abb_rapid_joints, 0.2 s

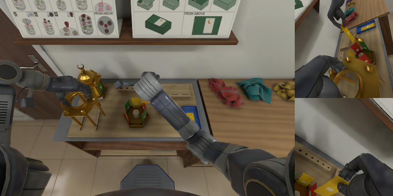R joints -9 29 -38 103 -15 -97 46, 479 7 312, 11 0 -99, 99 -6 11, 0, tips 15 39 124, 24 51 125, 6 53 124, -10 42 56, -22 42 51. L joints 80 50 -64 103 82 -95 -48, 404 300 337, 0 0 -100, -50 87 0, 72, tips 16 -3 124, 24 -91 125, 6 -91 125, -10 -43 56, -22 -42 51. Torso joints 821. Base. Head 0 57. Camera 104 2 818, 54 0 -84, 0 -100 0
T_ROB_R: MoveAbsJ [-8.9,28.7,-38.0,103.0,-15.5,-96.6,45.7], vmax, fine, tool0;
T_ROB_R: g_MoveTo 0.0;
T_ROB_R: Set_thumb [15.2,38.5,123.6];
T_ROB_R: Set_index [24.3,51.5,125.0];
T_ROB_R: Set_middle [5.8,52.8,124.3];
T_ROB_R: Set_ring [-10.4,42.3,55.8];
T_ROB_R: Set_little [-21.9,41.8,50.9];
T_ROB_L: MoveAbsJ [80.3,50.3,-64.3,103.0,82.2,-94.8,-47.9], vmax, fine, tool0;
T_ROB_L: g_MoveTo 72.5;
T_ROB_L: Set_thumb [15.6,-3.4,124.4];
T_ROB_L: Set_index [23.8,-90.6,125.4];
T_ROB_L: Set_middle [5.7,-91.2,125.5];
T_ROB_L: Set_ring [-9.9,-43.1,56.0];
T_ROB_L: Set_little [-22.0,-42.0,51.0];
Set_torso [821.1];
Set_base [0.0,0.0,0.0];
Set_head [0.0,57.4];

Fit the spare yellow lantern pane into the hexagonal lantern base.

T_ROB_R: MoveAbsJ [-14.7,29.3,-42.0,103.5,-17.9,-102.4,53.4], vmax, fine, tool0;
T_ROB_R: Set_thumb [16.4,49.0,119.9];
T_ROB_R: Set_index [22.5,45.2,122.5];
T_ROB_R: Set_middle [5.5,48.1,122.1];
T_ROB_R: Set_ring [-10.6,42.6,55.5];
T_ROB_R: Set_little [-21.5,41.7,50.9];
T_ROB_L: MoveAbsJ [80.3,50.5,-64.1,103.2,82.3,-94.9,-47.7], vmax, fine, tool0;
T_ROB_L: g_MoveTo 57.9;
T_ROB_L: Set_thumb [17.8,-41.4,118.3];
T_ROB_L: Set_index [22.1,-71.2,125.0];
T_ROB_L: Set_middle [6.0,-72.4,122.5];
T_ROB_L: Set_ring [-10.2,-42.5,55.8];
T_ROB_L: Set_little [-21.6,-42.0,50.9];
Set_base [0.1,0.0,0.0];
